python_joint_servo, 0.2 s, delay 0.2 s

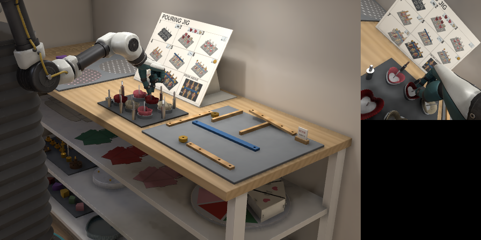R joints 4 8 101 3 -63 5, 482 -285 868, 8 -3 -100, 99 -7 8, 0, tips 15 38 125, 17 53 126, 6 44 70, -10 41 62, -21 39 57. Torso joints 438. Base. Camera -762 -1435 1447, 72 58 -38, 64 -77 1
arm.servo_j([0.062, 0.138, 1.756, 0.049, -1.092, 0.096])
arm.gripper.move(0.000)
arm.move_thumb(0.015, 0.038, 0.125)
arm.move_index(0.017, 0.053, 0.126)
arm.move_middle(0.006, 0.044, 0.070)
arm.move_ring(-0.010, 0.041, 0.062)
arm.move_little(-0.021, 0.039, 0.057)
torso.move(0.438)
base.move(0.000, 0.000, 0.000)

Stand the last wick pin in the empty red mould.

arm.servo_j([0.059, 0.130, 1.732, 0.039, -1.064, 0.096])
arm.move_thumb(0.015, 0.042, 0.124)
arm.move_index(0.017, 0.050, 0.125)
